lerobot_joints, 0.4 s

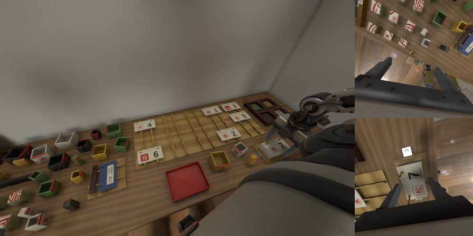R joints 42 122 -90 115 -83 42 -87, 144 -537 46, 0 0 -100, -98 22 0, 71. L joints 89 85 -89 134 90 -90 49, 300 312 154, 0 0 -100, 0 -100 0, 110. Torso joints 410. Base. Head -31 45. Camera 110 -42 486, 60 -36 -71, -52 -86 0
{"right_j1.pos": 41.8, "right_j2.pos": 121.7, "right_j3.pos": -90.4, "right_j4.pos": 115.5, "right_j5.pos": -83.3, "right_j6.pos": 41.9, "right_j7.pos": -86.5, "right_grip.pos": 65, "left_j1.pos": 89.1, "left_j2.pos": 85.0, "left_j3.pos": -89.4, "left_j4.pos": 134.1, "left_j5.pos": 89.7, "left_j6.pos": -89.8, "left_j7.pos": 49.2, "left_grip.pos": 100, "t1.pos": 410.4, "forward.pos": 0.0, "left.pos": 0.0, "turn_left.pos": 0.0, "pan.pos": -31.1, "tilt.pos": 45.1}

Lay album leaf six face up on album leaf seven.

{"right_j1.pos": 41.5, "right_j2.pos": 126.4, "right_j3.pos": -83.7, "right_j4.pos": 120.8, "right_j5.pos": -81.3, "right_j6.pos": 47.2, "right_j7.pos": -84.5, "right_grip.pos": 65, "left_j1.pos": 89.0, "left_j2.pos": 84.9, "left_j3.pos": -89.4, "left_j4.pos": 134.0, "left_j5.pos": 89.7, "left_j6.pos": -89.8, "left_j7.pos": 49.2, "left_grip.pos": 100, "t1.pos": 410.4, "forward.pos": 0.0, "left.pos": 0.0, "turn_left.pos": 0.0, "pan.pos": -31.0, "tilt.pos": 45.1}
